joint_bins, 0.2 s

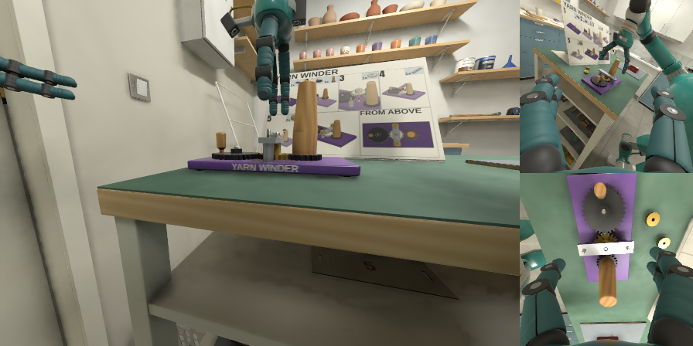R joints 138 46 -76 92 -68 97 -90, 475 -6 108, 1 -1 -100, 98 -19 1, 121, tips 0 -70 146, 12 69 147, -12 68 146. L joints 28 53 48 114 -48 82 -110, 407 315 156, 33 -94 -7, -88 -33 33, 126, tips 0 75 145, 12 -74 147, -12 -74 147. Torso joints 337. Base. Camera 182 4 44, 98 4 -18, 4 -100 0

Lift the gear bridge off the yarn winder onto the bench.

122 128 126 134 123 122 130 245 128 128 128 128 128 128 128 128 128 128 128 128 128 128 128 128 255 128 128 128 128 128 128 128 128 128 128 128 128 128
